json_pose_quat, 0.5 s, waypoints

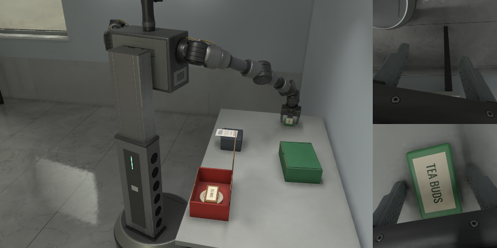R 619 -607 16, 36 9 -93, 22 -98 -1, 81. L 410 225 192, 1 -21 -98, 100 2 0, 67. Base. Camera -1244 -1003 935, 76 47 -46, 52 -86 -2
{"right": {"position": [0.619, -0.607, 0.016], "rotation": [0.024, -0.976, -0.109, -0.190], "gripper": 0.081}, "left": {"position": [0.410, 0.225, 0.192], "rotation": [0.075, 0.697, 0.709, -0.072], "gripper": 0.067}, "base": [0.000, 0.000, 0.000]}

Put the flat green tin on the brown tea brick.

{"right": {"position": [0.620, -0.607, 0.016], "rotation": [0.022, -0.976, -0.109, -0.189], "gripper": 0.069}, "left": {"position": [0.411, 0.225, 0.192], "rotation": [0.074, 0.697, 0.709, -0.072]}}
